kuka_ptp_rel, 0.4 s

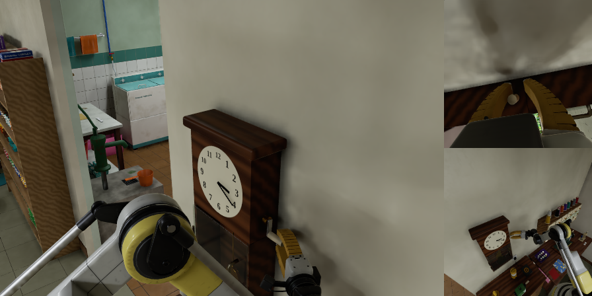R joints 41 53 145 90 76 1, 693 -241 1473, 82 57 0, 0 1 -100, 27. Torso joints 533. Camera -104 -501 2102, 80 44 -41, 47 -88 -1

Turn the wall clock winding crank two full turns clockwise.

PTP_REL {A1 0.76, A2 -5.07, A3 1.25, A4 0.38, A5 0.81, A6 -0.21}
GRIP(19.6)
